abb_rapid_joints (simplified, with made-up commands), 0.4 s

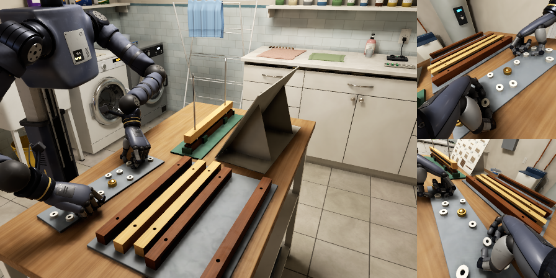R joints -29 40 35 98 86 -72 -31, 336 -454 5, -9 38 -92, 97 23 0, 19, tips 17 23 106, 17 70 107, 6 43 74, -10 40 66, -21 39 60. L joints 52 1 -93 91 28 -51 71, 366 -236 6, -23 -31 -92, -80 60 0, 19, tips 17 -23 106, 17 -71 108, 6 -43 74, -10 -40 66, -21 -39 60. Torso joints 755. Base. Camera 785 -1032 550, -15 88 -46, 99 17 -1
T_ROB_R: MoveAbsJ [-28.6,40.1,35.0,98.5,86.1,-71.8,-31.1], v10, fine, tool0;
T_ROB_R: g_MoveTo 18.8;
T_ROB_R: Set_thumb [16.7,23.0,106.1];
T_ROB_R: Set_index [16.9,70.2,107.4];
T_ROB_R: Set_middle [6.0,43.5,74.0];
T_ROB_R: Set_ring [-9.9,40.4,66.3];
T_ROB_R: Set_little [-21.4,39.1,60.1];
T_ROB_L: MoveAbsJ [52.1,0.6,-92.6,90.9,28.2,-51.4,71.3], v10, fine, tool0;
T_ROB_L: g_MoveTo 19.0;
T_ROB_L: Set_thumb [17.1,-23.1,106.2];
T_ROB_L: Set_index [16.8,-70.8,108.1];
T_ROB_L: Set_middle [6.3,-43.3,74.1];
T_ROB_L: Set_ring [-10.0,-40.4,65.8];
T_ROB_L: Set_little [-21.1,-38.9,59.7];
Set_torso [755.2];
Set_base [0.0,0.0,0.0];

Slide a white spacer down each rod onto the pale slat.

T_ROB_R: MoveAbsJ [-28.6,40.1,34.9,98.4,86.0,-71.7,-31.2], v10, fine, tool0;
T_ROB_R: g_MoveTo 13.2;
T_ROB_R: Set_thumb [16.8,27.0,106.0];
T_ROB_R: Set_index [17.4,65.7,107.4];
T_ROB_R: Set_ring [-9.7,40.4,66.7];
T_ROB_R: Set_little [-20.4,39.1,59.8];
T_ROB_L: MoveAbsJ [51.9,0.6,-92.6,90.8,28.1,-51.3,71.3], v10, fine, tool0;
T_ROB_L: g_MoveTo 13.2;
T_ROB_L: Set_thumb [17.1,-27.6,106.2];
T_ROB_L: Set_index [16.9,-66.2,107.9];
T_ROB_L: Set_middle [6.3,-43.6,73.5];
T_ROB_L: Set_ring [-10.0,-40.5,65.8];
T_ROB_L: Set_little [-20.9,-38.9,59.8];
